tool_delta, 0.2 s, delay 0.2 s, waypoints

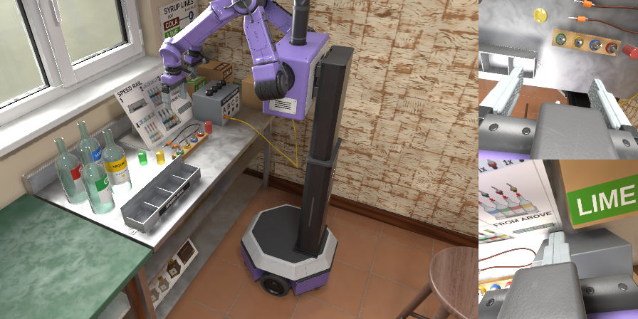R -257 743 1776, -22 97 13, 49 0 87, 0. L -263 663 1327, -5 100 2, 48 0 88, 94. Base. Camera 1737, 0 59 81, 100 1 0

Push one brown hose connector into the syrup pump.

R487493586502502494501 L500500500500500501500 B500500500
